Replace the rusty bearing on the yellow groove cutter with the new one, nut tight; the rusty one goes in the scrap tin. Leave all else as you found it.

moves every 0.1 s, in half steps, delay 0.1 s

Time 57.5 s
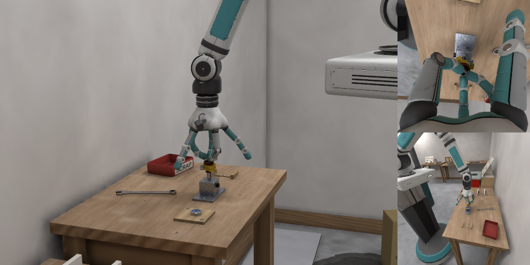C514 R504604600500600500444500583009t500487632i600468640m507510631r492510632l399468638e554453589

R502496501500398500500l507502504
R502498501500398500500i499500501l507502504
R502498501500398500500
R502496501500398500500i499500501l505501503
R502496501500398500500i501499499l504501502
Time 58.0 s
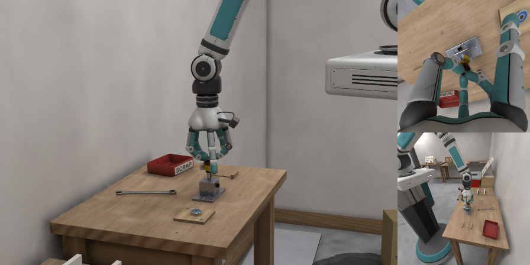C514 R504604600500600500400500499009t500487632i598468642m507510632r492510632l408470643e554453588

R502498501498396500500
R502498501498396500500
R502496501500398502500
R502496501500398502500
R502498501500398500500
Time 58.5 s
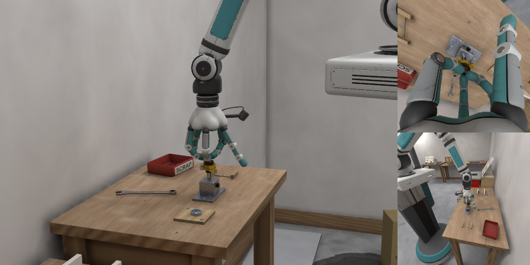C514 R504603600500600500437500422010t500487632i596468642m507510632r492510632l410471645e554453589

R500498502500398500500
R502496501500398500500
R502496500500398500500
R502498500500398500500
R502498500498398500500
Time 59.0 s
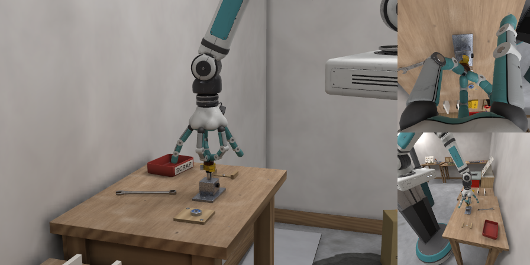C514 R504603600500600500539500408010t500488632i596468642m507510632r492511632l410471645e554453588

R502498500498396500500
R502498501500398502500
R502496500500426502500
R502494500500466500500
hold
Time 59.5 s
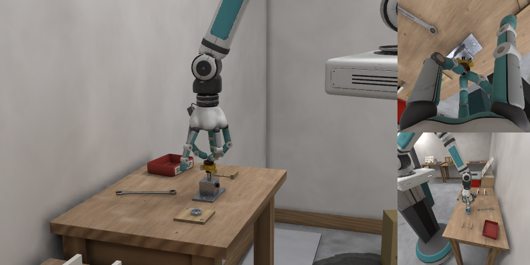C514 R504603600500600500590500457010t500488632i596468642m507510632r492511632l410471645e555452589

R502492501t500504497r503495496l501500501
R502492500t500503498m498498498r502495497
R504492499
R504494499m498498498r502497498
Rt500504497
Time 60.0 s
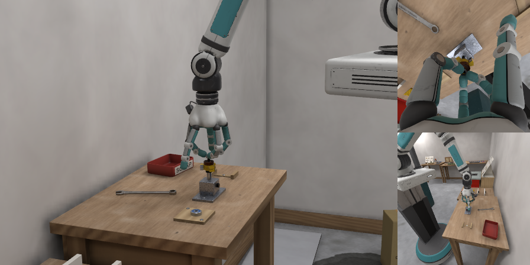C514 R504602600500600500591500458009t500487632i596468642m507510632r492509632l411471645e555452588

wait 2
Ri503500498l497499498
Rl495499497
Rl494498497
Rl493498496
Ri503499498l494498496
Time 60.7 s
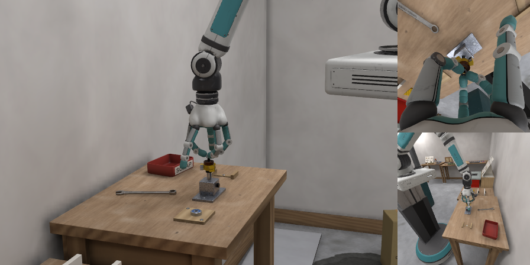C514 R504602600500600500591500458009t500487632i596469643m507510632r492509632l406469643e555451588

Rl495498497
Rl495498496
Rl494498496
hold
hold
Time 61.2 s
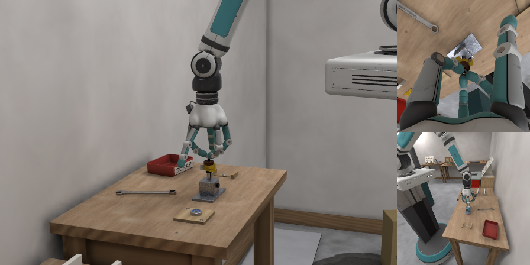C514 R504602600500600500591500458009t500487632i597469642m507510632r492509632l399467638e555451588

R504486501
R509474502500502500500
R532474503500504500500
R559488506500506500500
R580512509500506500500
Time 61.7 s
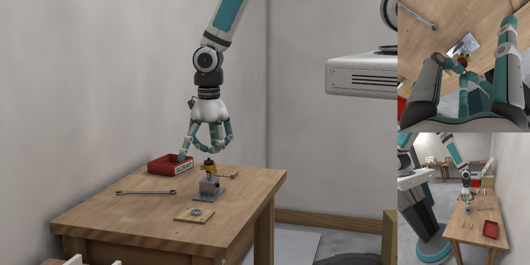C514 R509598600500600500590500456009t500487632i597469642m507510632r492509632l396466636e560446589

R591538509500506500500
R589554509500506500500
R580564507500506500500
R567574506500506500500
R550580504500506500500
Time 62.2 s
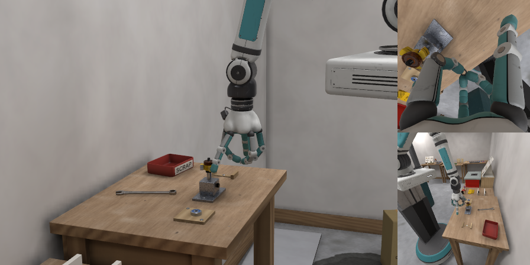C514 R531611603500600500587500451009t500487632i597469642m507510632r492509632l396466636e557452595

R532574503500506500500
R515558503
R506540501
R504526499
R504512499
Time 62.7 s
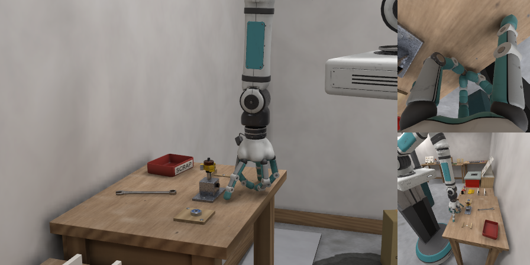C514 R536627603500600500586500448009t500487632i597469642m507510632r492509632l396466636e550464599

Ri502499498l497499497
Ri503499498
Rl496499497
Rt500503498i502500499r502498499
Rt500501500i499501501m499499500r501499500l500500501
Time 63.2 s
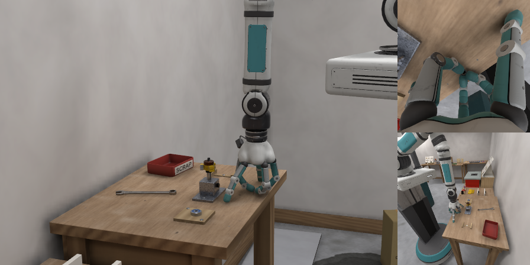C514 R537629603500600501586500448009t500487632i603466638m507510632r492509632l393465633e549465599

Rt500499500i499500501m500501500r500501500l503501502
R500500502
R500494502t500498500m501501500r499501500
R502476500m501501500r499501500
R500454500t500496500i498501501m502503500r498503500
